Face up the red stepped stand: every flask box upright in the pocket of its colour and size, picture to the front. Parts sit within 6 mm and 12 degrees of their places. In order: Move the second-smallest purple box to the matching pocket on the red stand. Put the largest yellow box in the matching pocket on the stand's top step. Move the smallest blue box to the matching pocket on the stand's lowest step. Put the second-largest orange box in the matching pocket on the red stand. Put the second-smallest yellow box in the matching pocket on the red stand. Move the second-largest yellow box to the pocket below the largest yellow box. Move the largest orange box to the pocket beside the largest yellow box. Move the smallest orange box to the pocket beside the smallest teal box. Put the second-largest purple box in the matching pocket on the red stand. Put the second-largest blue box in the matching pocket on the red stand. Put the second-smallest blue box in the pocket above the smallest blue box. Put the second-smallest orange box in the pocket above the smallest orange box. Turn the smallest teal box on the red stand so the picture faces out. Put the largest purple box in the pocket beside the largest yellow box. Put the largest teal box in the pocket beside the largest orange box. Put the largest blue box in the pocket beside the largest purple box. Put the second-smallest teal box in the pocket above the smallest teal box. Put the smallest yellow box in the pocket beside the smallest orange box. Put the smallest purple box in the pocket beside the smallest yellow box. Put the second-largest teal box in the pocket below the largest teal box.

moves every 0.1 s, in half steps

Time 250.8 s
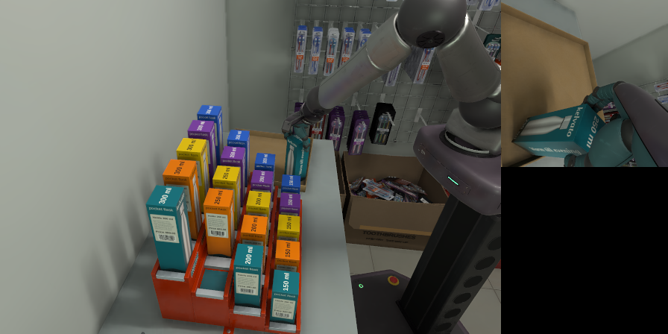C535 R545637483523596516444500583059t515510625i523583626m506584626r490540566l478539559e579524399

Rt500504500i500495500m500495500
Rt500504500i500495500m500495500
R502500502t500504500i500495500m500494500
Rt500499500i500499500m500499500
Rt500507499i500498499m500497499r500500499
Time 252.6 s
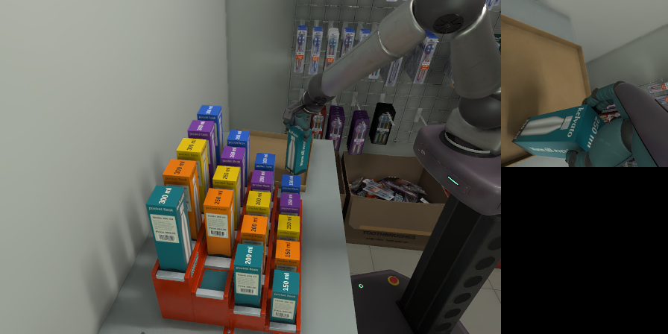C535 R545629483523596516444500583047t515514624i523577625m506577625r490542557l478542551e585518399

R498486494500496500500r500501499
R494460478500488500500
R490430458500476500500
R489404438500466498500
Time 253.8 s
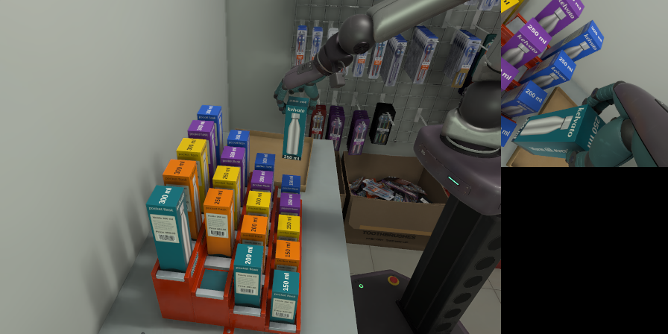C535 R535588445506595531402501518047t515514624i523577625m506577625r490542556l478542551e631492409

R467426382504428500500
R467434378504428500500
R465440374502428500500
R463448372502428500500
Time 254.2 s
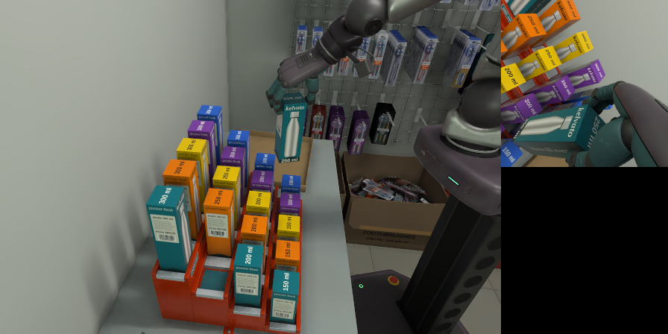C535 R529578425493594533403501476047t515514624i523577625m506577625r490542556l478542551e638489421

R459452372502428502500
R457458370502428502500
R455462370502428502500
R453466372500428502500
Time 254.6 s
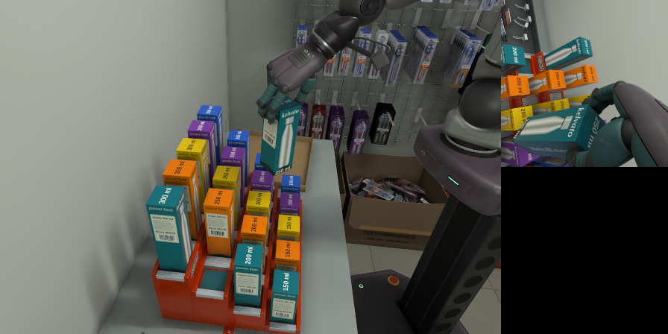C535 R521570403479593529421502439047t515514624i523577625m506577625r490542556l478542551e634490420

R447470372500428502500
R443476373500430502500
R439484373500432502500
R435492377500436502500
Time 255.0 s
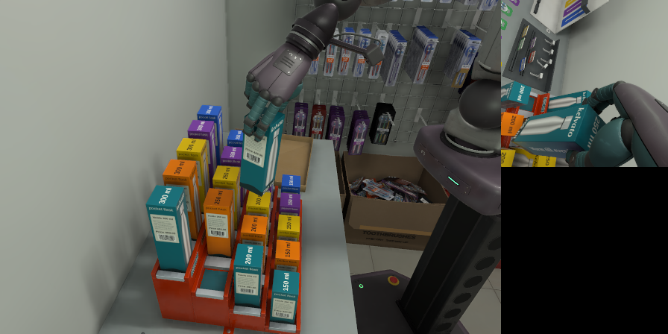C535 R511567380469593520451502413047t515514624i523577625m506577625r490542556l478542551e623492414

R431508385498442504500
R431526397498448504500e396550459
R435552415498456502500
R441578435500464502500
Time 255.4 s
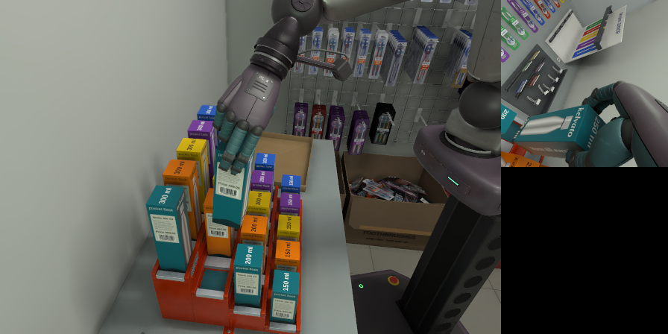C535 R499572363463592509479502402047t515514625i523577625m506577625r490542556l478542551e606500407

R448600460500474502500
R458618480498482502500
R468624496t500520497r500501500
R478624508
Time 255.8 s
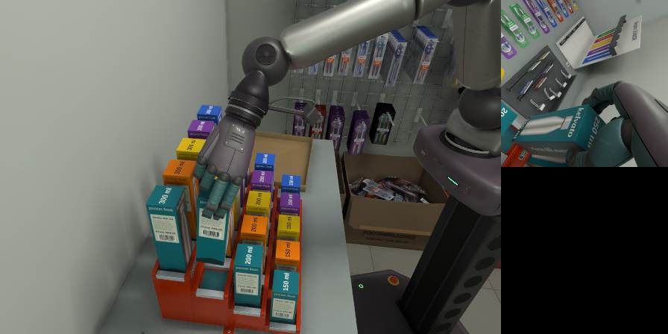C535 R492591358462592505489501401047t515515625i523577625m506577625r490543556l478542551e592509405

R488614514500500500500
R494596516500502500500e462534500
R498568514
R500538510
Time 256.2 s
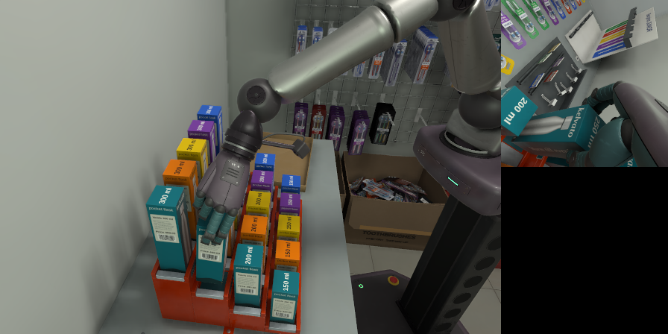C535 R490607360462592506488501401047t515515625i523577625m506577626r490543556l478542551e585515406

hold
hold
hold
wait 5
R504500504
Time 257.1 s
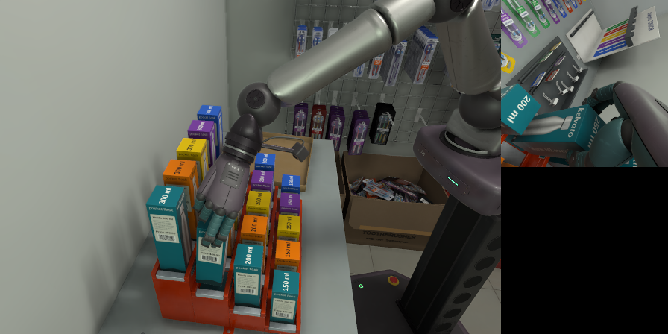C535 R490608360462592506488501401047t515515625i523577625m506577626r490543556l478542551e584516406

R504502504498502500500
R504508504
R504510502
R510510500
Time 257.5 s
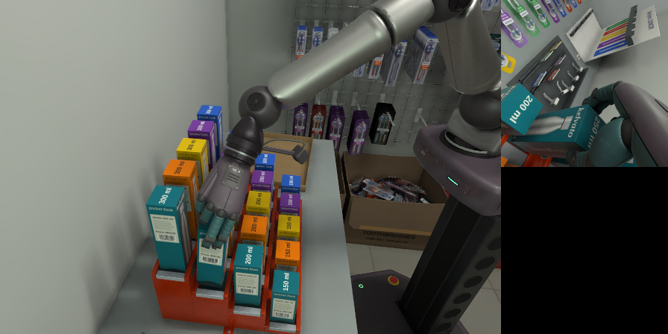C535 R491609361462592505487501401047t515515625i523577625m506577626r490543556l478542551e584516406

R514506500
R510504502500500496500
R498506504500500492500
R486510504498500488500
